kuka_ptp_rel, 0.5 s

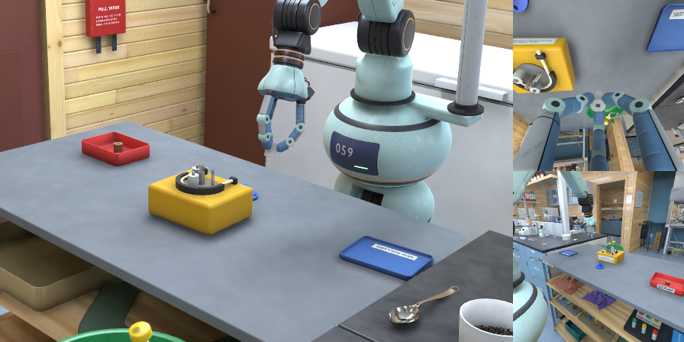R joints -13 29 95 2 30 -53, 599 152 186, 36 12 -92, 38 88 27, 16, tips 0 -16 146, 13 8 145, -14 9 145. Torso joints 312. Base. Camera 1761 1098 680, -72 -61 -35, -66 75 5

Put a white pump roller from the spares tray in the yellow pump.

PTP_REL {A1 9.38, A2 11.60, A3 -23.00, A4 -1.16, A5 29.04, A6 -7.79}
GRIP(0.6)
SET_index({index_x -1.1, index_y 0.0, index_z 0.0})
SET_middle({middle_x -1.0, middle_y -1.1, middle_z 1.0})
